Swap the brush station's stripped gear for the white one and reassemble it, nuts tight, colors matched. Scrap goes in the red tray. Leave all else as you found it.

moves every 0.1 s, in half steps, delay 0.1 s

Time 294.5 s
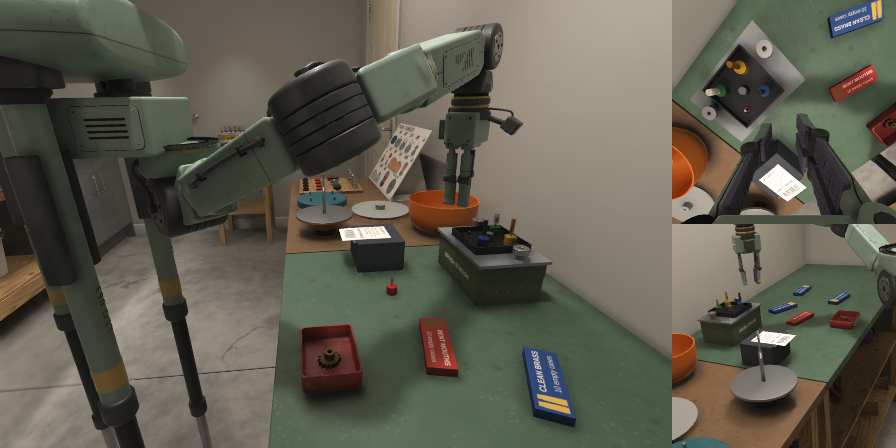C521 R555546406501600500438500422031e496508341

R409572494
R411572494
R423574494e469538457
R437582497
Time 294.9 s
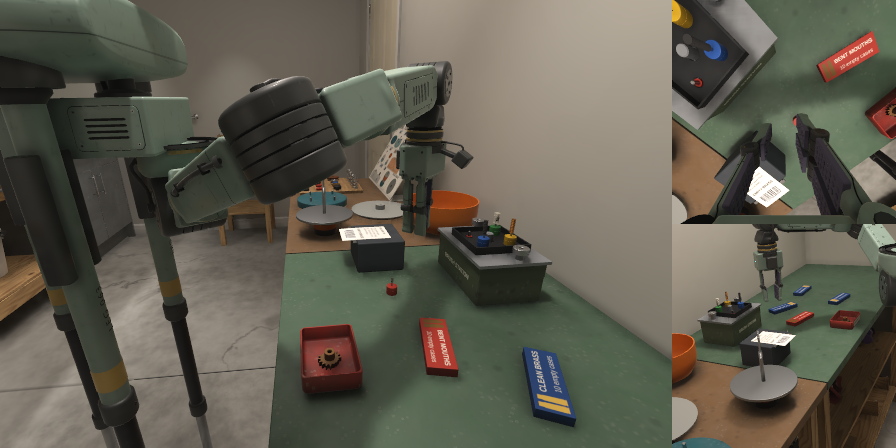C521 R539558405501600499438500422031e487512330

R460574498
R478560500
R494536499
R500516500
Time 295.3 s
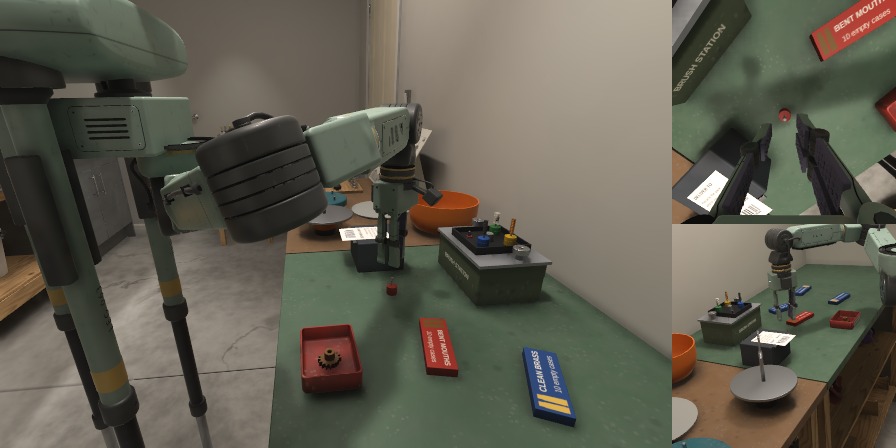C521 R527574404500600500438500422031e484519325

R500506500
hold
hold
hold
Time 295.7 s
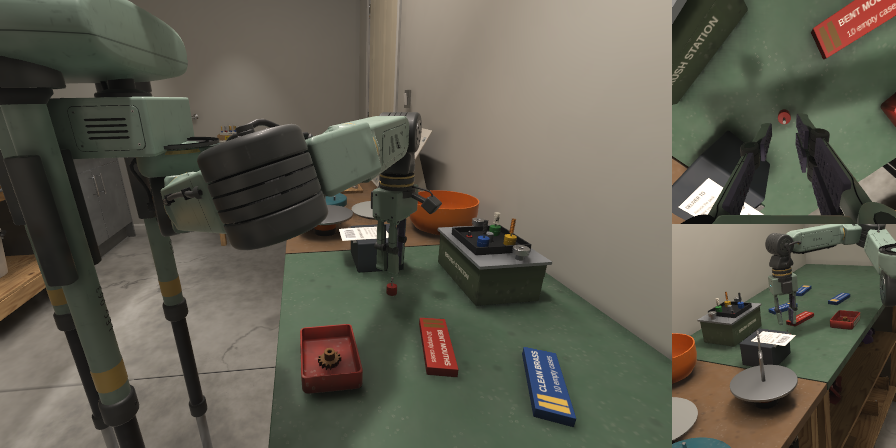C521 R527578404500600500438500422031e484520324

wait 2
R500516500
R498534500
R498546502
R500546500
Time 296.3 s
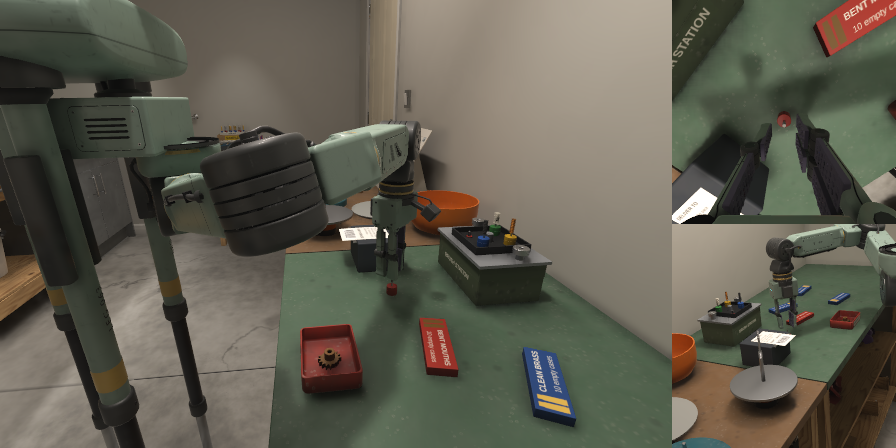C521 R526582404500600500438500422031e484522324

R500540500
R500530500
R500514500
R500504500
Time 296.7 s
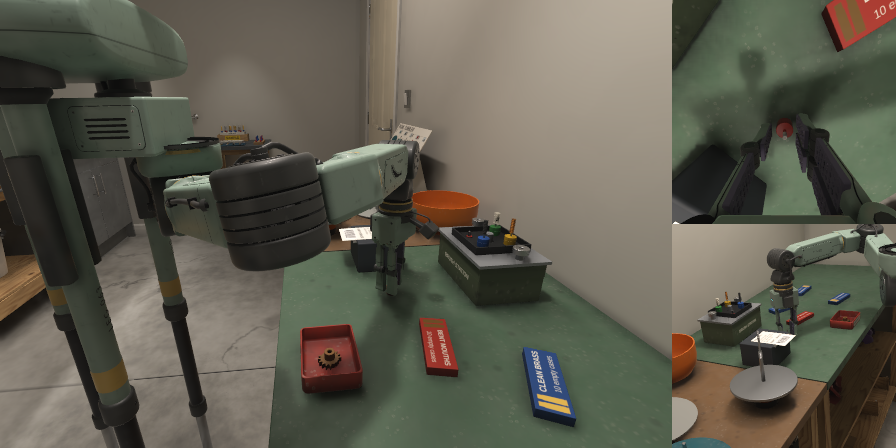C521 R526590404500600500438500422031e485525324

hold
R500500500500500500469
hold
hold
hold
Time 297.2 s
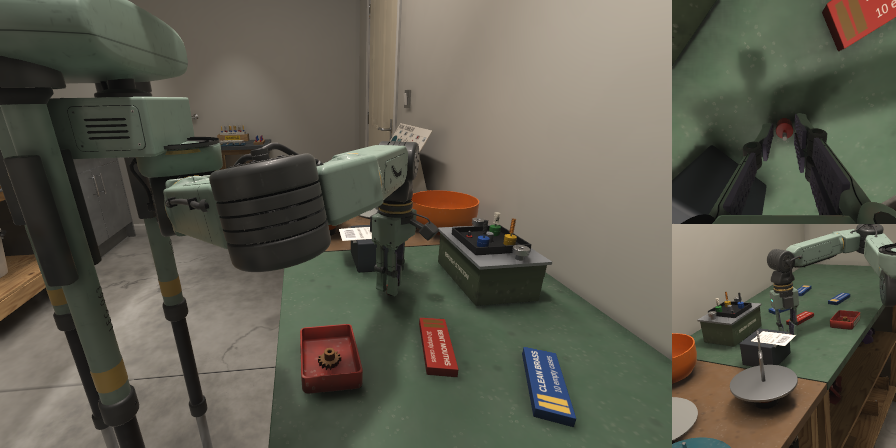C521 R526590404500600500438500422027e485526324

hold
hold
hold
hold
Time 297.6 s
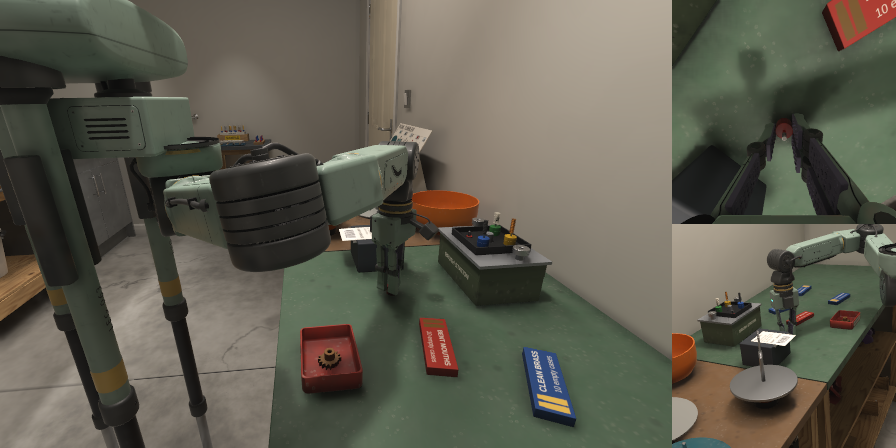C521 R526590404500600500438500422020e485526324

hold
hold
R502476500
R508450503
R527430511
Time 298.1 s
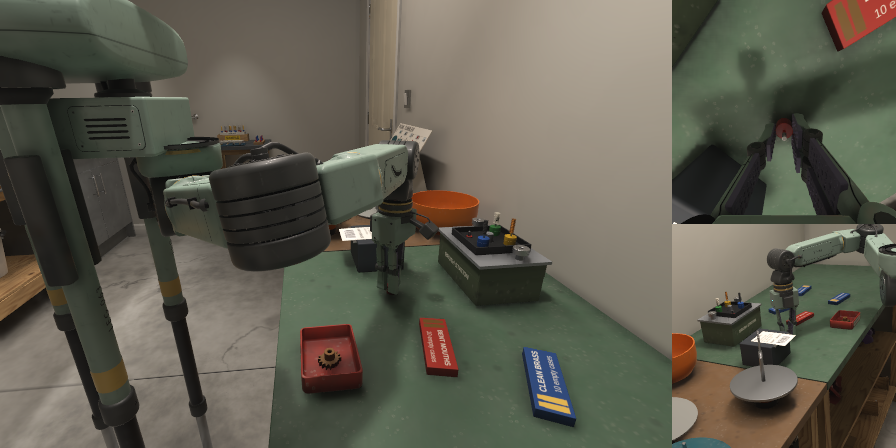C521 R527588404500600500438500422020e485525324

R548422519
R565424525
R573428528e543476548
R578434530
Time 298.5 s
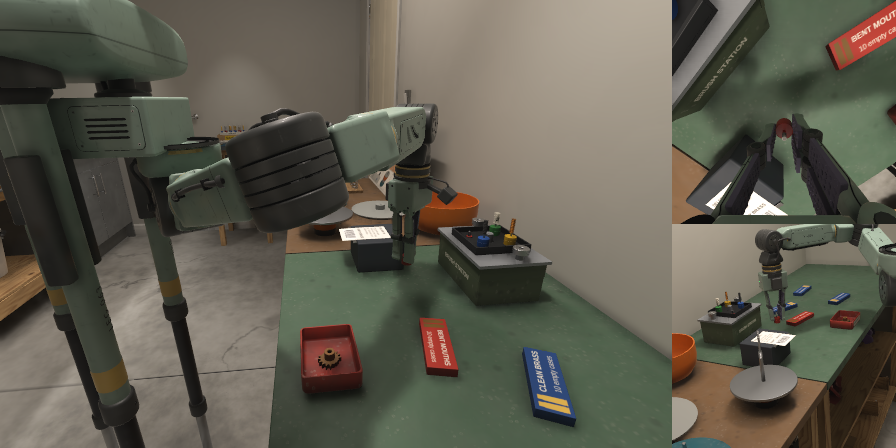C521 R536572408499600500438499422020e490517330

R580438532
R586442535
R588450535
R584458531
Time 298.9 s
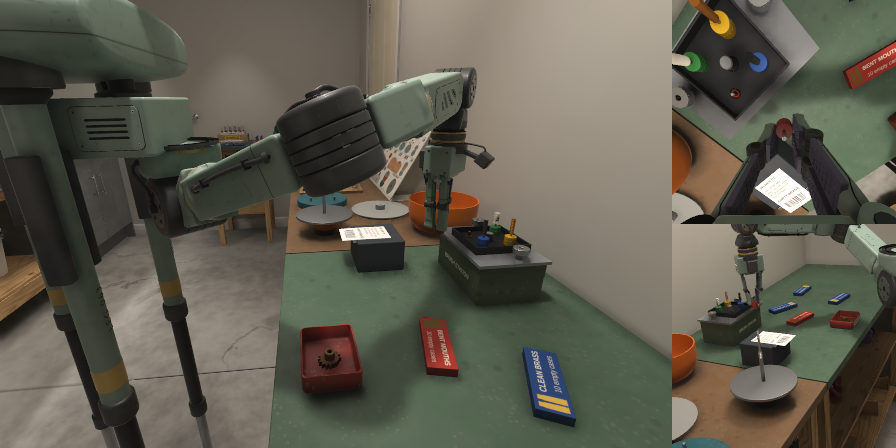C521 R553559414499600500438499422021e500512344

R575466528
R553486520
R532502513
R515508504
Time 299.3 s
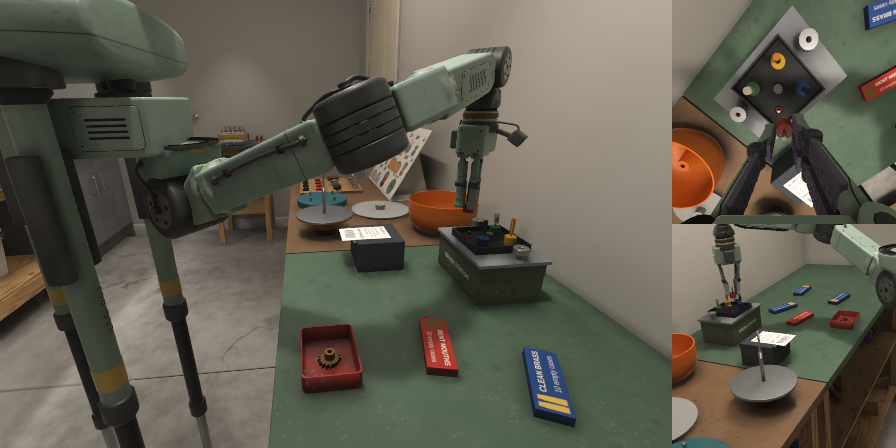C521 R567552420499600500438499422020e508510357

R504506500
hold
R500502500
hold
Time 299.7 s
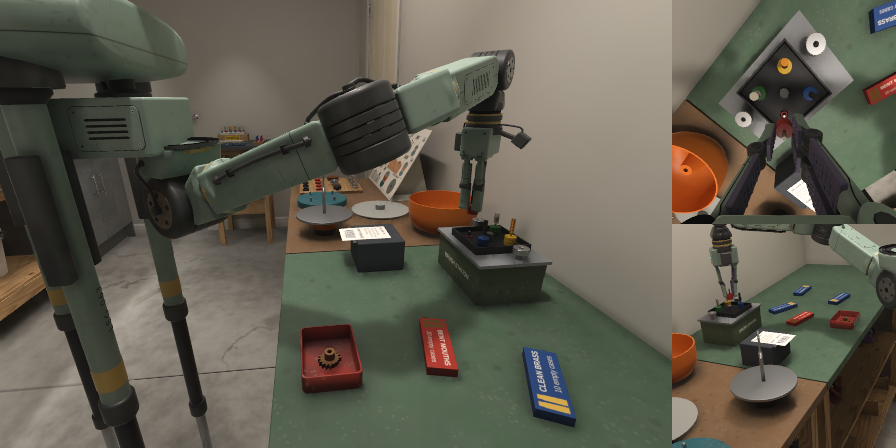C521 R570553421500600500438500422020e508511358

hold
hold
R500520500
R500538500
R500546500
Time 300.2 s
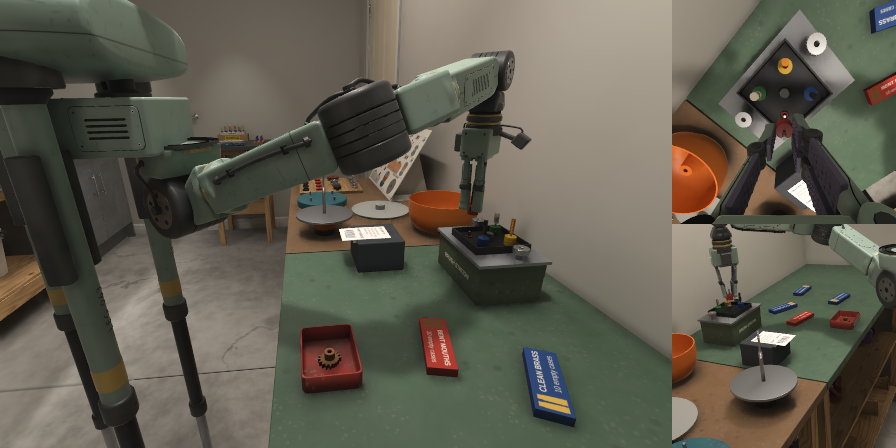C521 R570554421500600500438500422020e509512358

R500542500
R500534500
R500526500
R500524502
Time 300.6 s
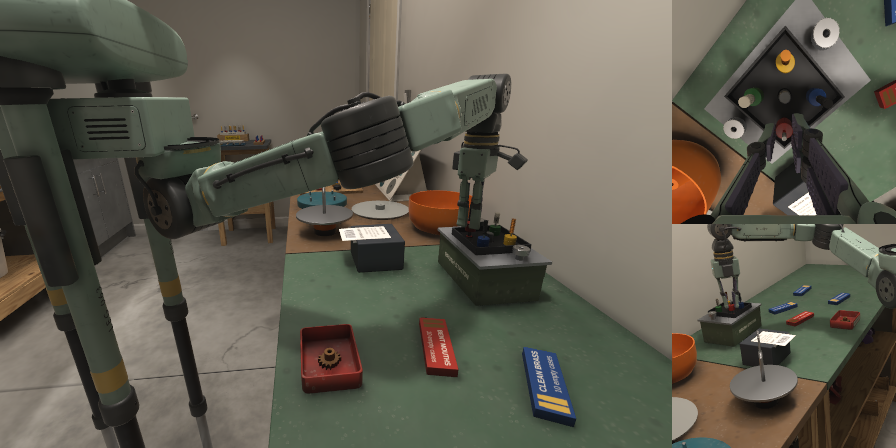C521 R570563421500600500438499422020e509515356

R502530502
R502534502
R502540502
hold
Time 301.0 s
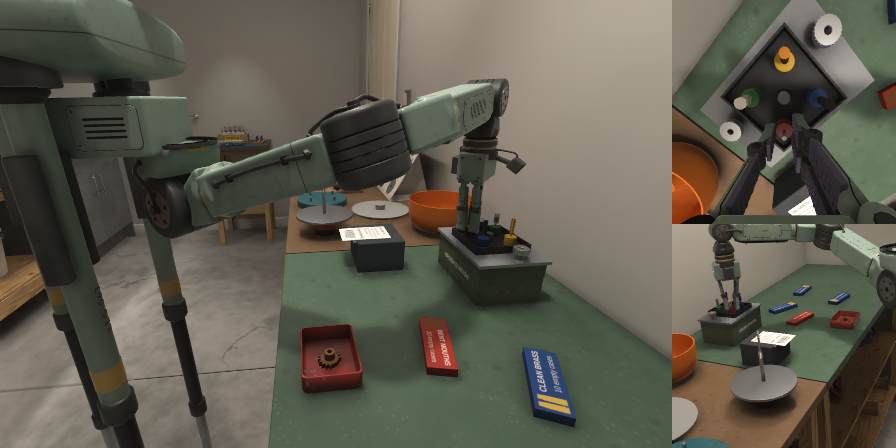C521 R570565421501600500438500422020e509516356

hold
R502522502
R502512502
R502504502
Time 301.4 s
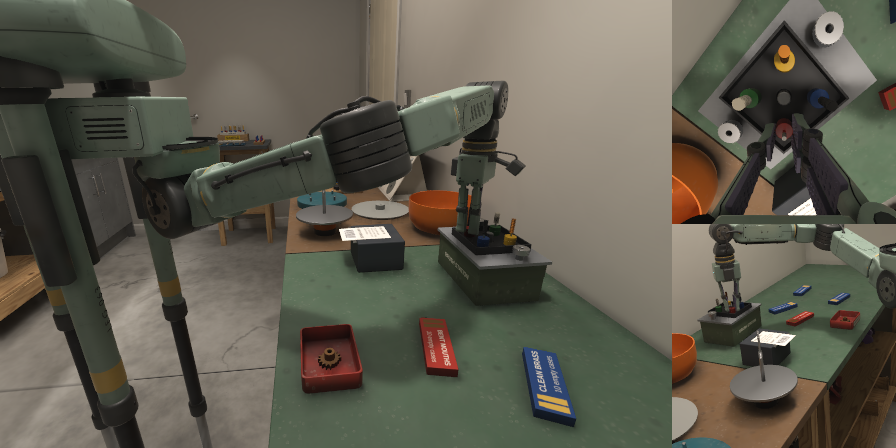C521 R570565421500600499438500422020e509516356

R502498502
hold
hold
R502496502502500498511
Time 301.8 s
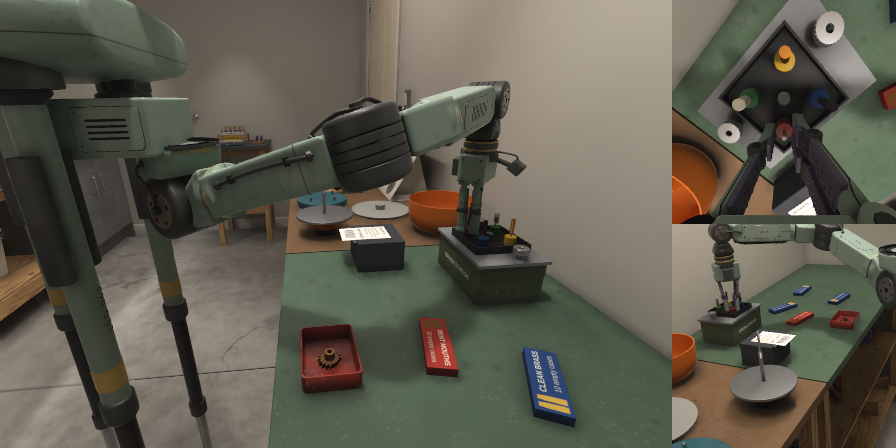C521 R570565421499600499438499422020e509516356

hold
hold
R500500500500500500500
hold
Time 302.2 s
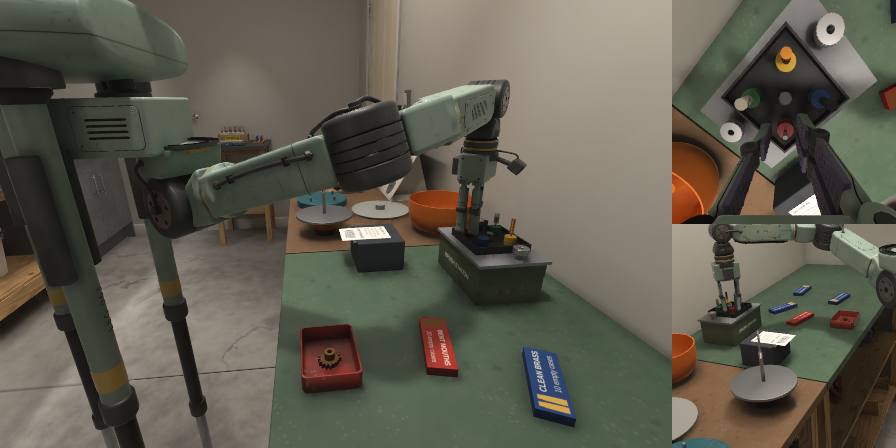C521 R570565421500600500438500422031e509516355

hold
R500488500
R500466500
R498442502
R494422505
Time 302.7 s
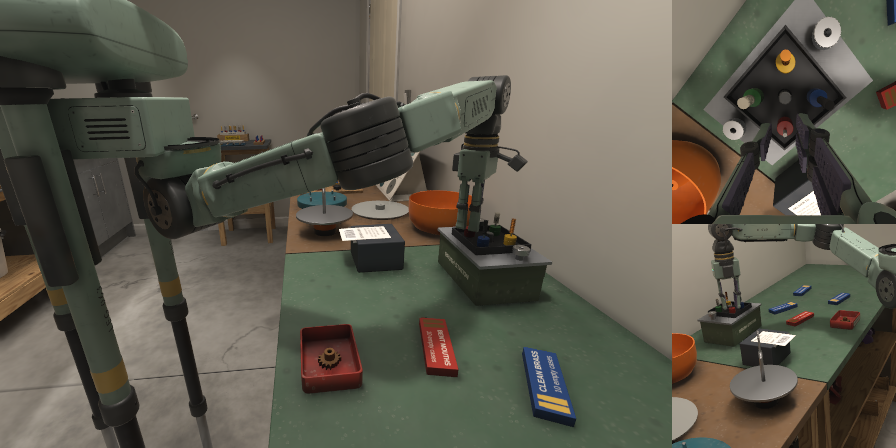C521 R570562421500600500438500422031e509515356

R482422520500500500539e498468522
R463444544
R447464564
R437474571
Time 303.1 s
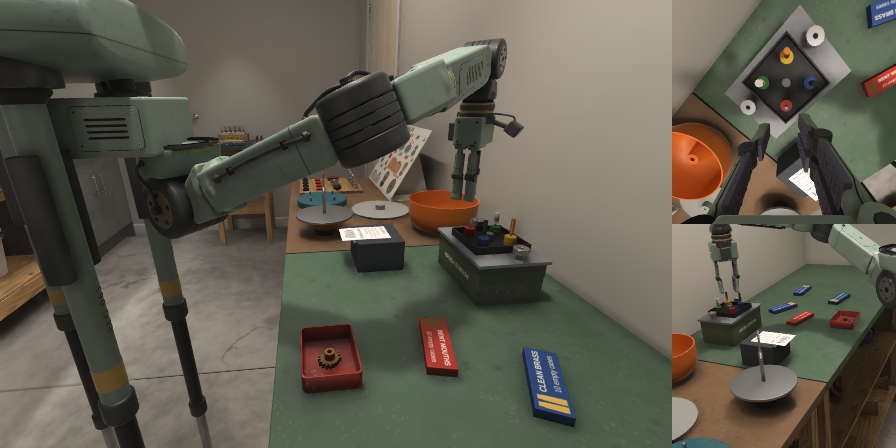C521 R567548424500600500438500422035e508508360

R435476569
R439478569
R452484556
R466490538
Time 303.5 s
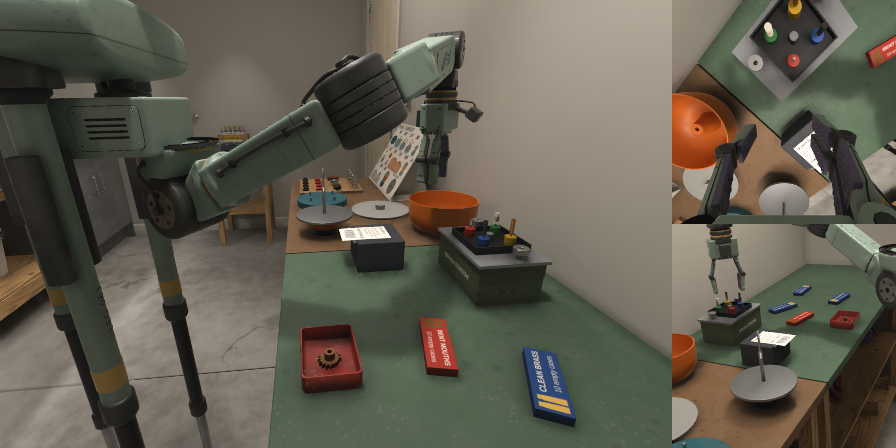C521 R553542441501600500437500422070e508503365

R480494522
hold
hold
hold
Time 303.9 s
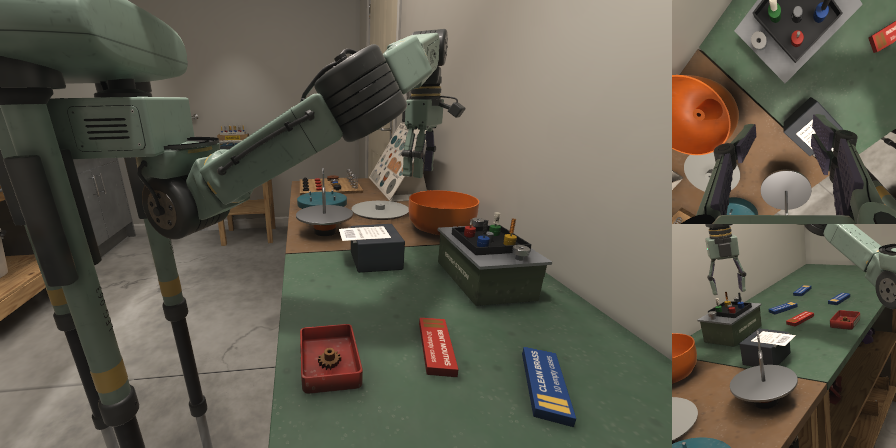C521 R548540446500600500437500422070e508501368

hold
hold
hold
hold
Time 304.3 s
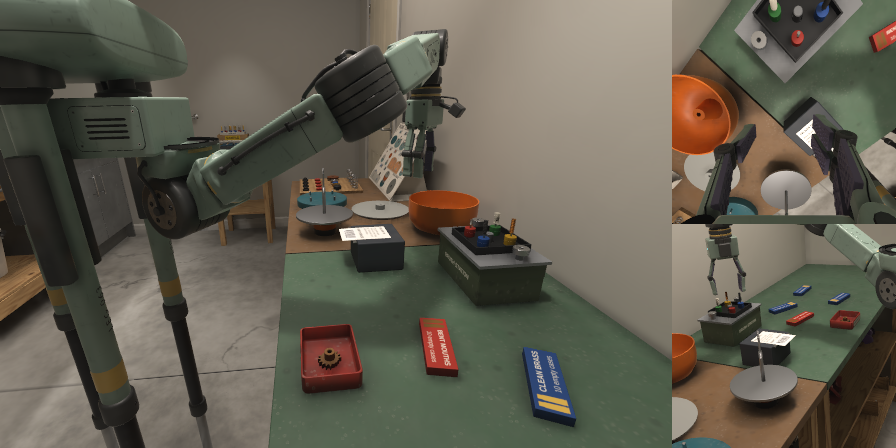C521 R548540446500600500438500422070e508501368

hold
hold
hold
hold
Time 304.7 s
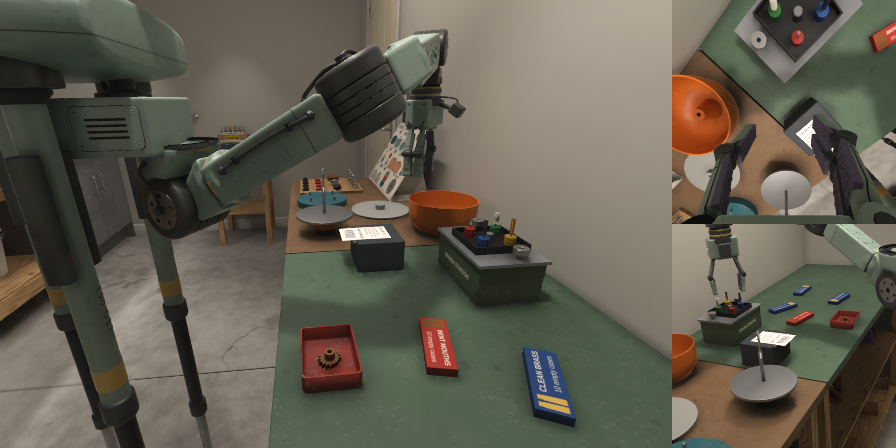C521 R548540446500600500438500422070e508501368

done
